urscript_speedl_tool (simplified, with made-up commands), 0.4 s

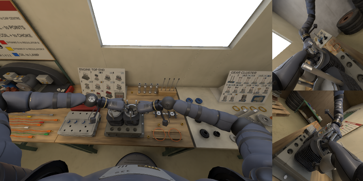R 17 573 286, -30 93 20, -96 -29 -5, 30, tips 15 27 125, 24 76 126, 6 67 125, -10 41 65, -21 40 59. L -79 548 288, 31 93 19, -95 31 6, 15, tips 14 -34 123, 24 -65 125, 6 -62 125, -10 -42 58, -22 -41 53. Base. Head 2 49. Camera 741, 0 76 65, 100 0 0

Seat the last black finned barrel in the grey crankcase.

right: speedl(in_tool([-0.003, 0.004, -0.012, 0.00, 0.00, 0.00]), a=5)
right: rq_move(180)
right: set_thumb([0.000, 0.000, 0.000])
right: set_index([0.001, -0.008, -0.001])
right: set_middle([0.000, 0.000, 0.000])
right: set_ring([0.000, 0.000, 0.000])
right: set_little([0.000, 0.000, 0.000])
left: speedl(in_tool([-0.002, -0.023, -0.045, 0.05, -0.01, 0.04]), a=5)
left: rq_move(202)
left: set_thumb([-0.008, 0.003, 0.000])
left: set_index([0.000, -0.007, 0.002])
left: set_middle([0.000, -0.012, 0.003])
left: set_ring([0.000, 0.000, -0.003])
left: set_little([-0.001, 0.000, -0.002])
set_base([0.000, 0.000, 0.000])
set_head([0.00, 0.00])
